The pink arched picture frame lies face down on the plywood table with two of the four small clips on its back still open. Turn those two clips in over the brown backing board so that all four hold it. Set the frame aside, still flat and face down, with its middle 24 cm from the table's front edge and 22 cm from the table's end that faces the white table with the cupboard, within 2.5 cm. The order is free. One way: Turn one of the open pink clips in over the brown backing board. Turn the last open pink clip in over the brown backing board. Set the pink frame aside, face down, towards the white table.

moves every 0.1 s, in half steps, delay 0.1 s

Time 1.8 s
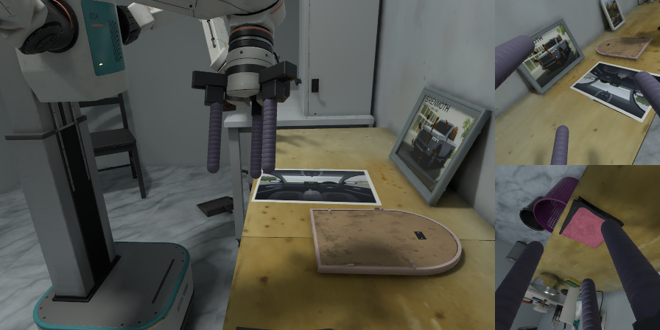C521 R499546355490587451532549581071e407465376 L516534518560514421420505440116e451466643

R559538482500522500500
R556538489504522497500
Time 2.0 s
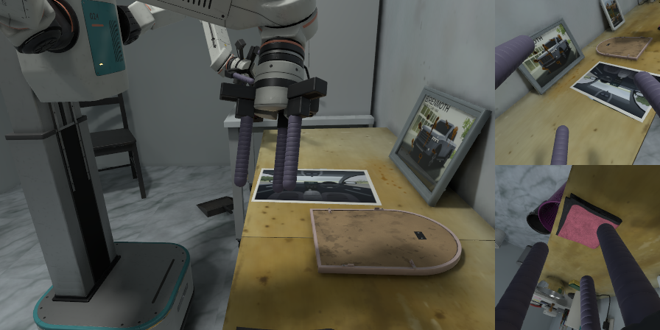C521 R506551352484586452538550578061e419466381 L516534518560514421420505440116e451466643

R556542498508522493492
R556548509513524489500
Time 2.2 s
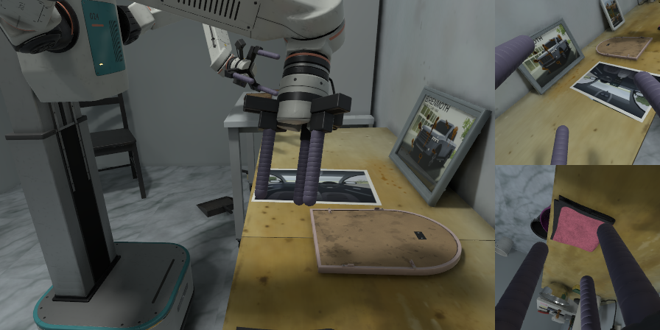C521 R512555351480587456545548575056e428470386 L516534518560514421420505440116e451466643

R553552519516526483493
R549552528519524481500
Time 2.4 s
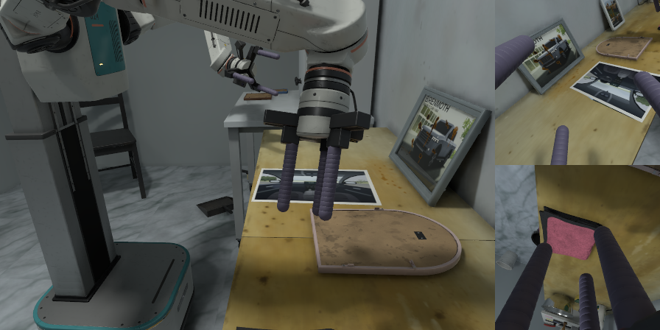C521 R519561352480590462554542573048e436475390 L516534518560514421420505440116e451466643

R544550532520524479493
R544550532520524479500
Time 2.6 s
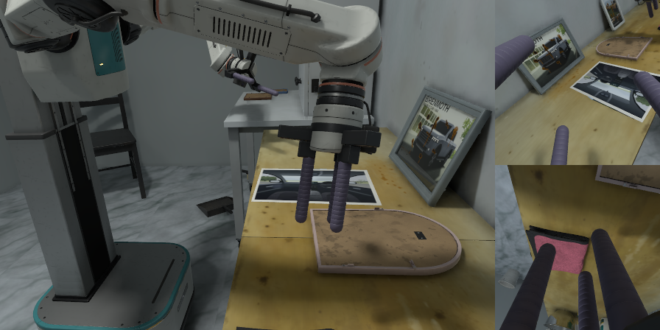C521 R524567355483594471563533570041e440481393 L516534518560514421420505440116e451466643

R542546531519522481495
R536540526517518482500
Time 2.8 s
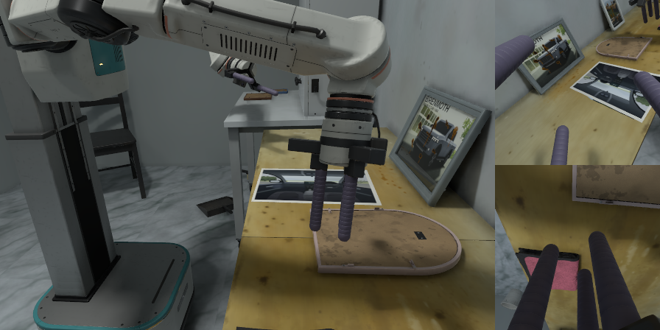C521 R529573359488597479572523566034e443486396 L516534518560514421420505440116e451466643

R525528520512514486500
R511512510506508492500
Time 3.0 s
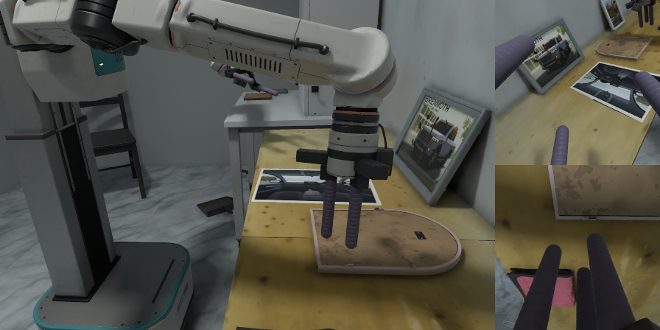C521 R533577361492599485577515562034e445491399 L516534518560514421420505440116e451466643

hold
hold
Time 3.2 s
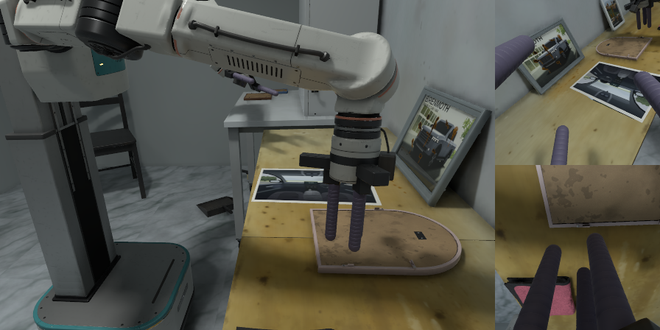C521 R534578362494599487579513560034e446493399 L516534518560514421420505440116e451466643

R496496503
hold
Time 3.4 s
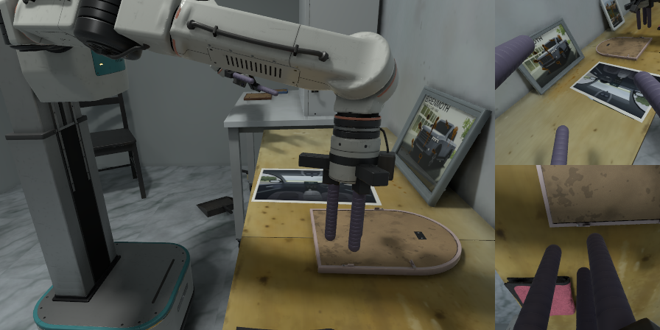C521 R534578362494599487579512561034e446493399 L516534518560514421420505440116e451466643

hold
R495496504
R493494505
R494494503
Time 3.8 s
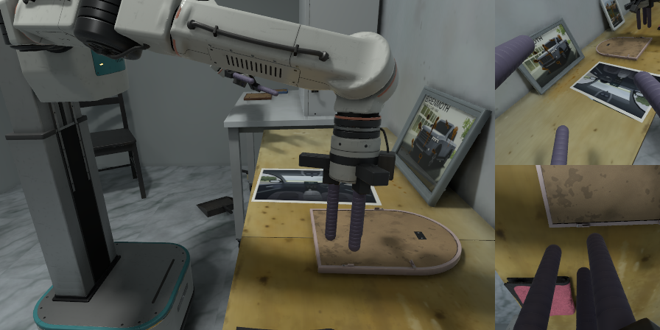C521 R534578362494599487579512561034e446492399 L516534518560514421420505440116e451466643

hold
hold
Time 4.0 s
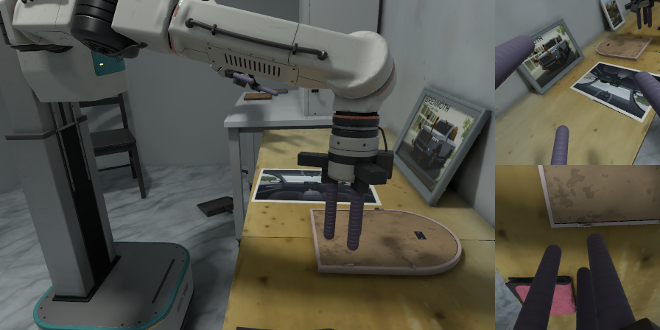C521 R534578362494599487579513561034e445492398 L516534518560514421420505440116e451466643

R501516503500500500495
R502536501500500500490
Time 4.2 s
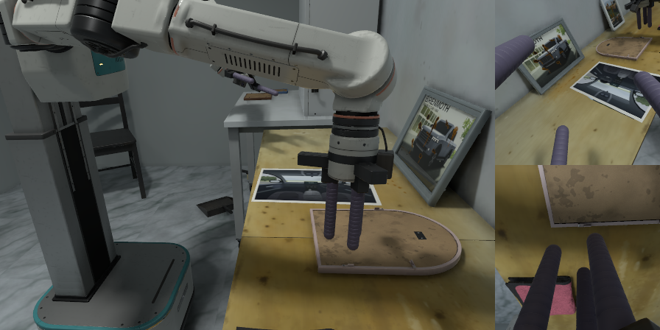C521 R534578362494599487579512561034e445492399 L516534518560514421420505440116e451466643

R502546501
R502542501501498498500
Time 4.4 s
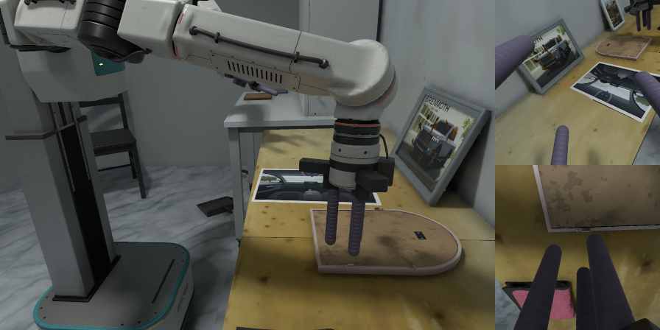C521 R534582362494599488579513561027e447495401 L516534518560514421420505440116e451466643

R499532502
R495520502
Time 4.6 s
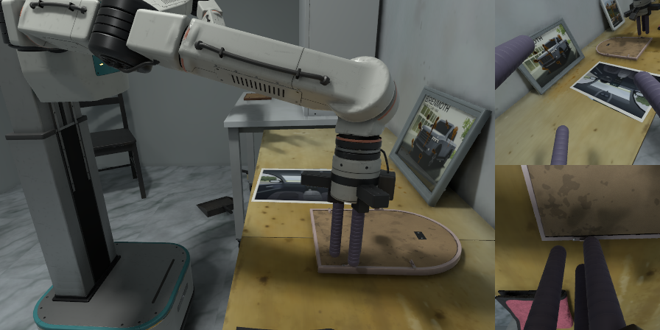C521 R535587362494599488578512561024e449499404 L516534518560514421420505440116e451466643

R495508502
hold
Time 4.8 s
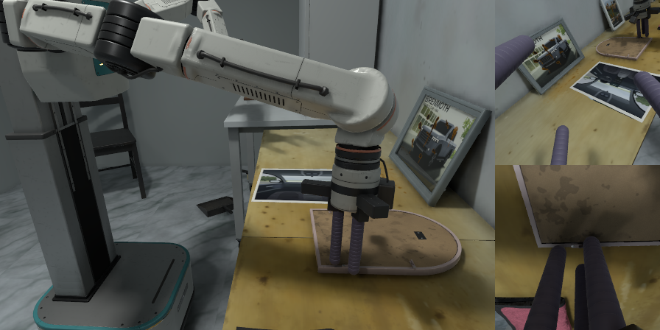C521 R535591362494599488578512561024e450502405 L516534518560514421420505440116e451466643

hold
R495496504500500500487
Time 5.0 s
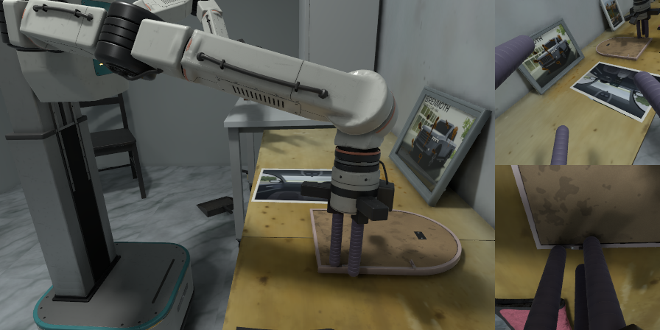C521 R535591362494599488578512561024e450502406 L516534518560514421420505440116e451466643

hold
hold
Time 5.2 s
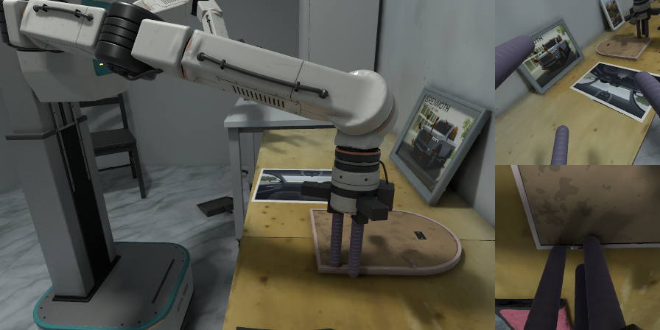C521 R535590362494599488578512561024e450502406 L516534518560514421420505440116e451466643

hold
R495498502500500500489
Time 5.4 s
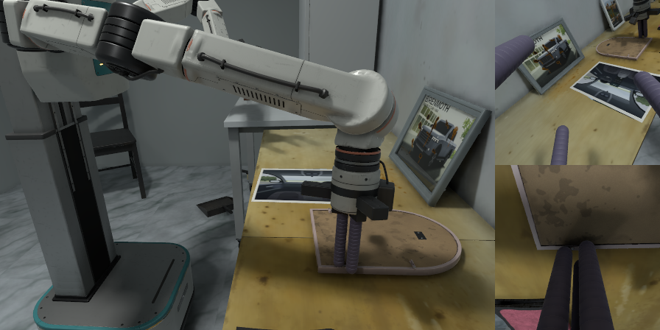C521 R535590362494599488578512561011e450502406 L516534518560514421420505440116e451466643

R496504503
R495512504500498500500
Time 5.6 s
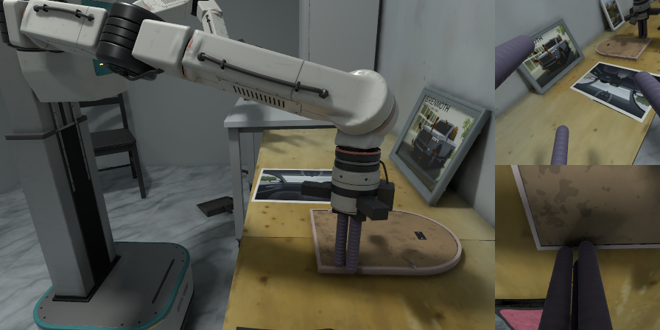C521 R535590362494599488578512561009e450502406 L516534518560514421420505440116e451466643

R497516505500484500500
R497518505500468500500
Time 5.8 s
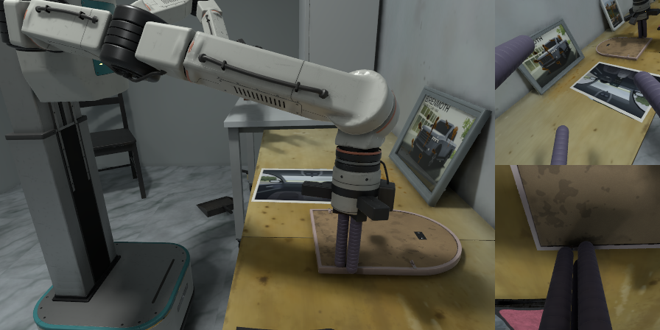C521 R535590362495599488578512562008e451503408 L516534518560514421420505440116e451466643

R497518505500460500500
R497518505500460500500
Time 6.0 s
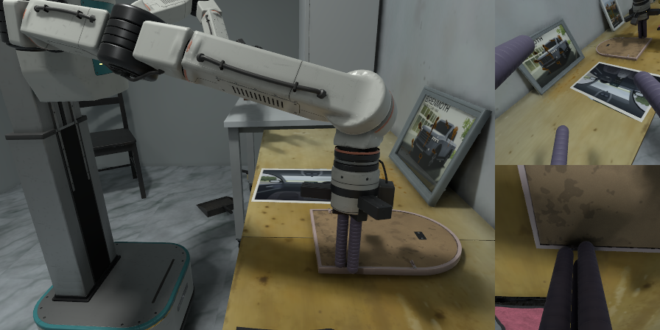C521 R536591362496599487571512570008e450502406 L516534518560514421420505440116e451466643

R496518507499458502500
R496518507501458503500
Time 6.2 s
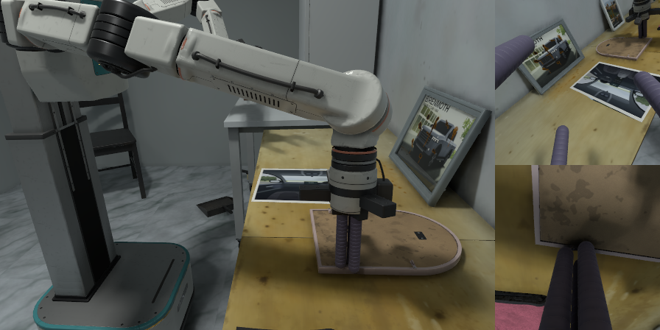C521 R536591362498599487560512579008e448501403 L516534518560514421420505440116e451466643

R496518507502458501500 L499498497
R496518507500458500500
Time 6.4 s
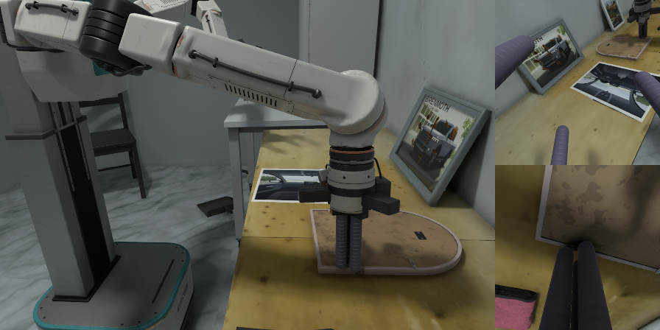C521 R536591363500599486547512587008e446500401 L516534518560514421420505440116e451467643

R496518507499458502500
R496518507501458503500
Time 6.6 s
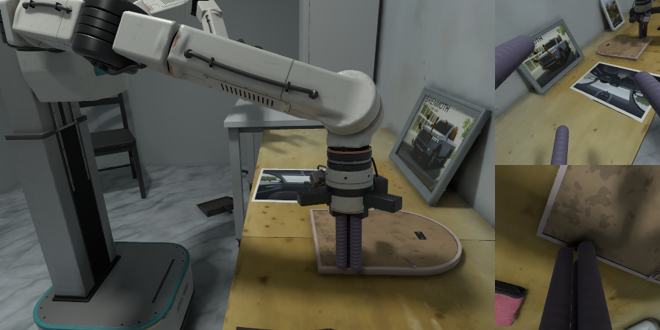C521 R536591363502599486534512593008e444498398 L516534518560514421420505440116e451466643

R496518507502460501500
R496518507502460501500
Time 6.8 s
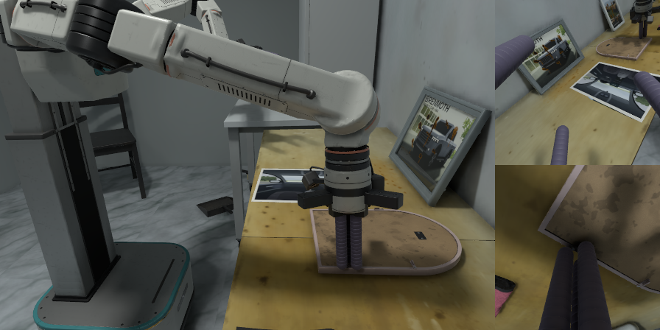C521 R536591363504599487516512598008e442498396 L516534518560514421420505440116e451466643

R494518506501458503500
R494518506499458502500
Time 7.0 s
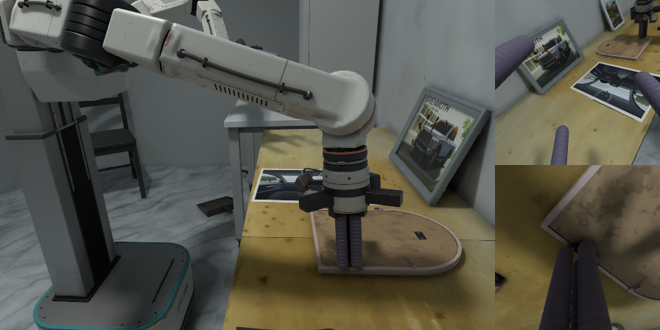C521 R536591363506599488506512599008e442497395 L516534518560514421420505440116e451466643

R494518506500458500500
R494518508502458501500
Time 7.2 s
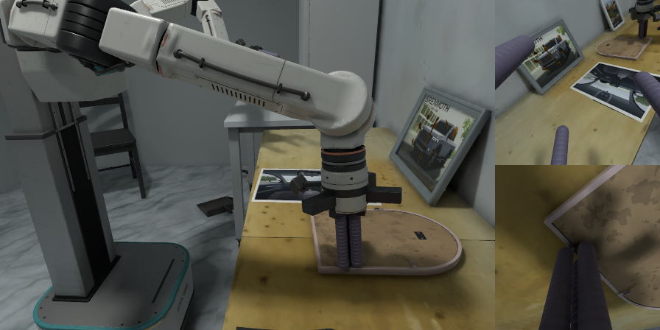C521 R536591364508599488490512599008e441497394 L516534518560514421420505440116e451466643

R494518508501458503500
R494518506499458502500
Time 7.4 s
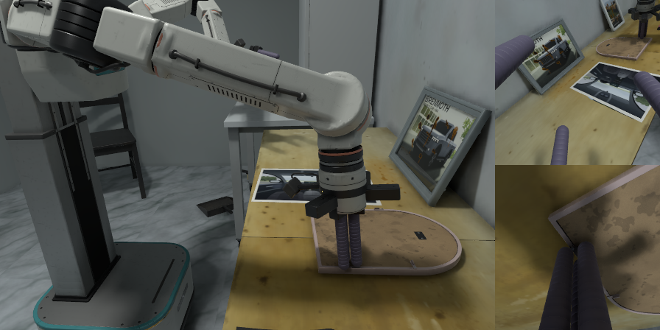C521 R536591364509599490476512596008e439497393 L516534518560514421420505440116e451466643

R493518505500458500500
R493518505502458501500
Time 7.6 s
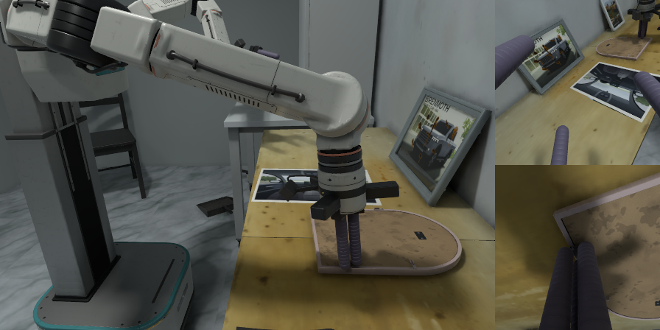C521 R536590364510599491462512592008e439496392 L516534518560514421420505440116e451466643

R493518505501458503500
R493518505499460502500
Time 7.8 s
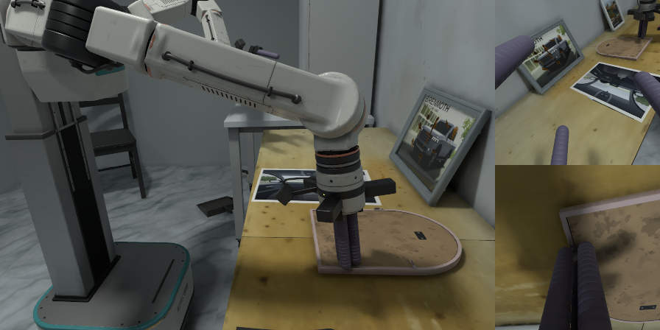C521 R536590365512599493448512585008e438497391 L516534518560514421420505440116e451466643

R491518504500458500500
R488518505499460502500
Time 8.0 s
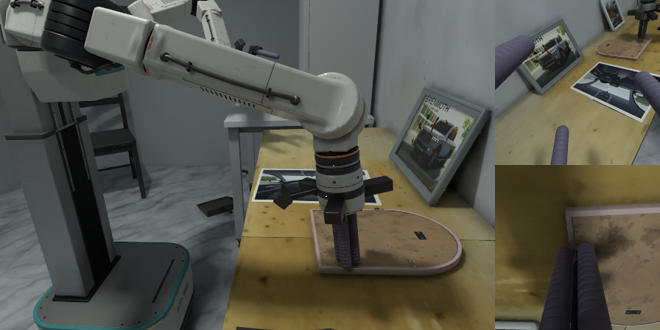C521 R536590365513599495434513574008e436497390 L516534518560514421420505440116e451466643

R469518506499476502500
R446518508501490503500
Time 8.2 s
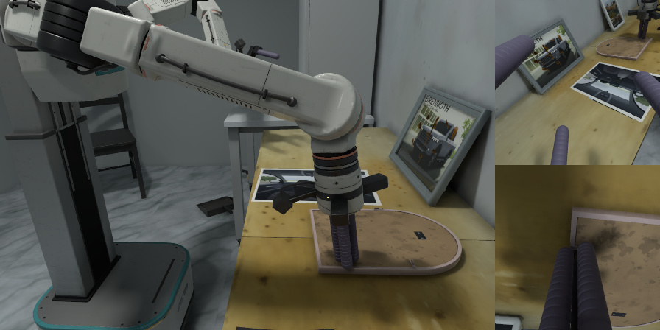C521 R536590365514599496426513566008e436496390 L516534518560514421420505440116e451466643

R422520506
R410520507 L498498499
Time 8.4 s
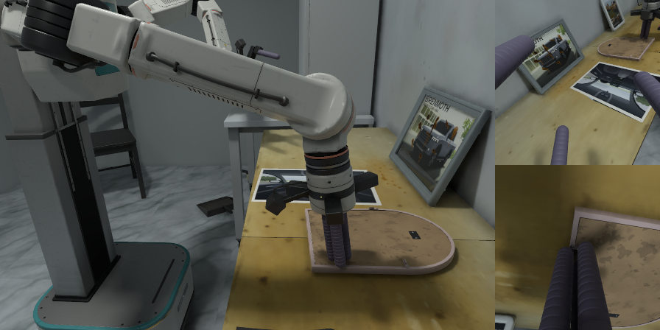C521 R532590366514599496424513563008e431495385 L516534518560514421420505440116e451466643

R405520509
R404520510
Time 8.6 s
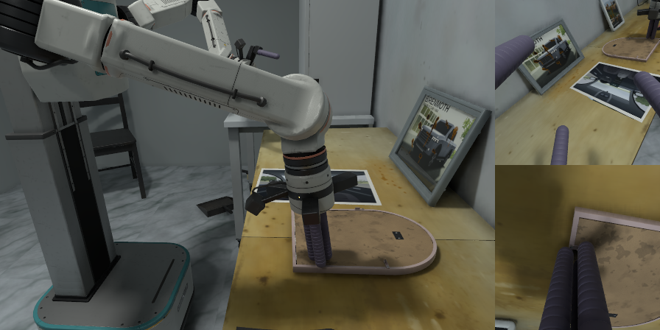C521 R521590367515599497424514563008e418492377 L516534518560514421420505440116e451466643

R404520510
R405518509
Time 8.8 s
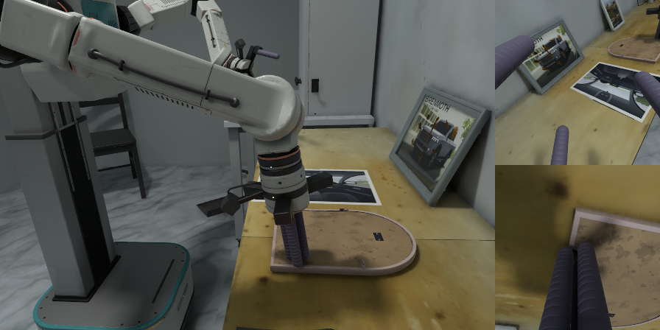C521 R514590368515599497424514563008e413491375 L516534518560514421420505440116e451466643

R407518510
R409516509
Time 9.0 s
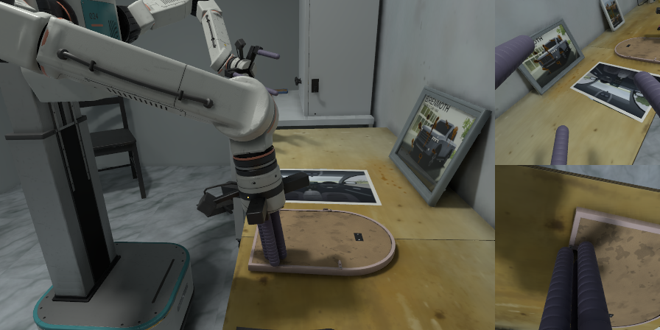C521 R503590369515599497424514563008e400490370 L516534518560514421420505440116e451467643

R419512507
R435508507501502503500
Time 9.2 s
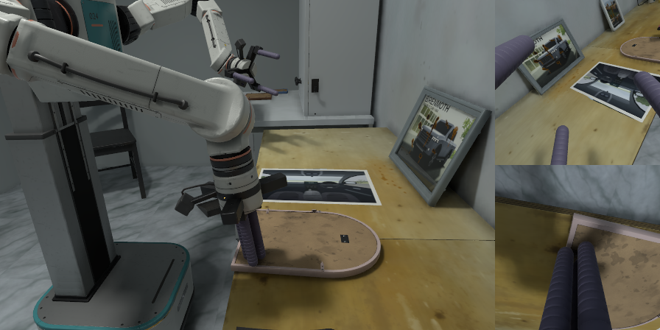C521 R496590370515599496423514563008e396490369 L516534518560514421420505440116e451466643

R460500504502510505500
R484488501502518505515
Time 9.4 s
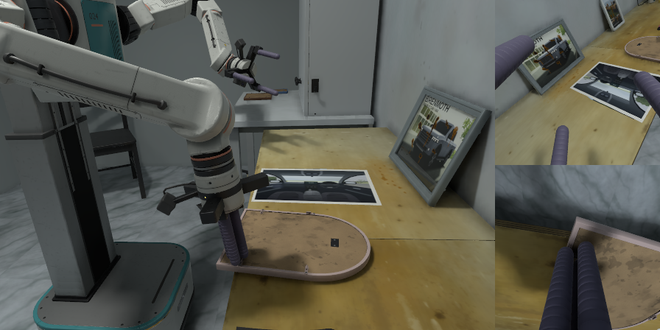C521 R490590370515599496424514563008e389490368 L516534518560514421420505440116e451467643

R499464502501512503500
R503442511499502502518
